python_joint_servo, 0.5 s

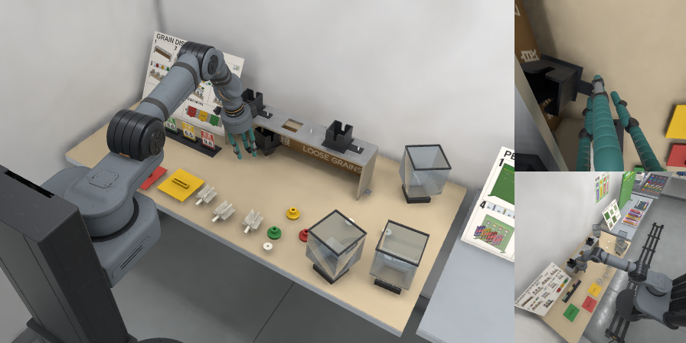R joints -6 0 76 71 -22 27 68, 710 46 48, 18 -8 -98, -81 -58 -10, 45. Torso joints 861. Base. Camera -354 -652 1164, 62 38 -69, 52 -85 -1
arm.servo_j([-0.113, -0.007, 1.325, 1.242, -0.388, 0.479, 1.194])
arm.gripper.move(0.045)
torso.move(0.861)
base.move(0.000, 0.000, 0.000)

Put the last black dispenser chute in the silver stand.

arm.gripper.move(0.000)
